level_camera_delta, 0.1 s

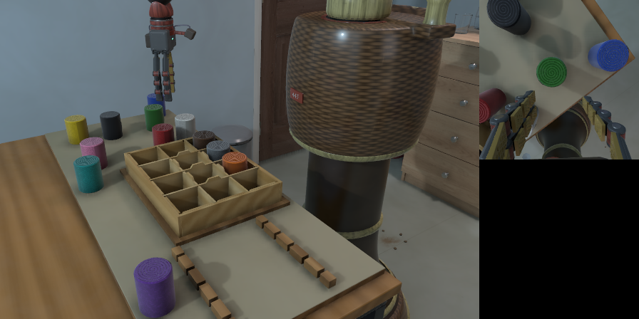R -214 365 1169, 0 100 -1, 10 1 99, 74. Base. Camera 1257, 0 45 89, 100 0 0

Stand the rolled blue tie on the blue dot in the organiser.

R474501548501500500500 B500500500
